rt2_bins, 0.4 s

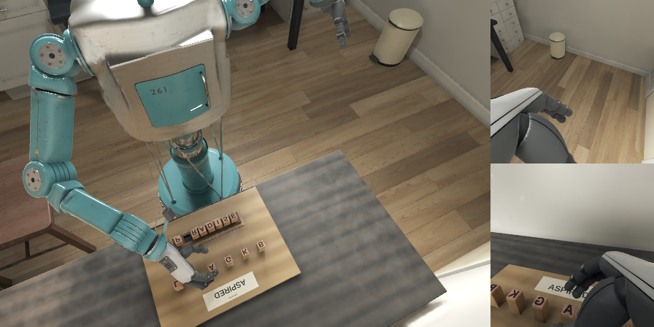R 586 -86 882, -1 66 -75, 100 -3 -3, 48, tips 15 16 124, 24 78 126, 7 78 126. L 276 447 1194, 64 17 -75, 64 -66 40, 96, tips 15 12 123, 21 -106 124, 4 -106 125. Base. Camera 780 -60 1675, -47 21 -86, 41 91 0

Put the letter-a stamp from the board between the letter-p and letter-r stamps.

0 136 128 117 128 128 128 170 128 135 128 128 121 128 128 122 128 128 128 128 128 128 128 0 128 128 128 128 128 128 128 128 128 128 128 128
